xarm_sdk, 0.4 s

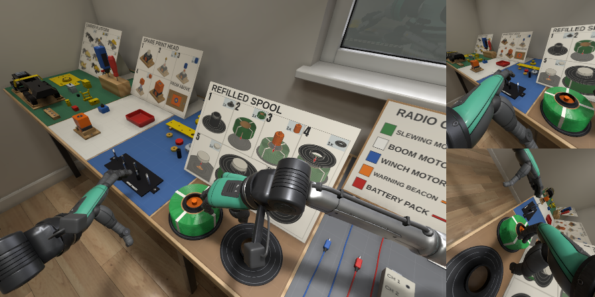R 440 -40 98, 27 -11 -96, 46 89 3, 56, tips 15 12 124, 24 84 126, 6 82 125, -10 40 66, -21 39 60. L 479 179 92, 35 -56 -75, -94 -20 -29, 96, tips 15 37 106, 21 -130 107, 4 -131 108, -12 -131 104, -30 -124 85. Base. Camera 157 -7 520, 77 -6 -63, -7 -100 1
right.set_servo_cartesian([439.5, -40.1, 97.8, 178.3, 16.6, 152.2])
right.set_gripper_position(498)
right.move_thumb(14.9, 11.9, 124.5)
right.move_index(23.5, 83.8, 125.8)
right.move_middle(6.3, 82.4, 125.5)
right.move_ring(-9.8, 40.2, 66.2)
right.move_little(-20.9, 38.9, 59.9)
left.set_servo_cartesian([478.8, 178.7, 91.5, -159.1, -36.9, -90.7])
left.set_gripper_position(850)
left.move_thumb(15.1, 36.6, 105.5)
left.move_index(21.5, -130.0, 106.9)
left.move_middle(3.7, -130.5, 108.2)
left.move_ring(-12.5, -131.1, 104.3)
left.move_little(-30.3, -124.1, 84.6)
base.move(0.0, 0.0, 0.0)

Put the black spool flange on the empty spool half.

right.set_servo_cartesian([395.1, -94.5, 61.2, 179.1, 2.7, 150.1])
right.set_gripper_position(652)
right.move_thumb(15.0, 2.5, 124.3)
right.move_index(23.5, 91.3, 125.5)
right.move_middle(6.3, 91.1, 125.8)
right.move_ring(-10.0, 40.2, 66.7)
right.move_little(-21.4, 39.0, 60.0)
left.set_servo_cartesian([478.7, 178.9, 91.5, -159.1, -36.8, -90.7])
left.move_thumb(14.8, 37.0, 105.2)
left.move_index(21.4, -129.9, 107.0)
left.move_middle(3.7, -131.0, 107.4)
left.move_ring(-12.6, -131.9, 103.7)
left.move_little(-30.4, -125.7, 83.7)
base.move(0.1, 0.1, 0.0)
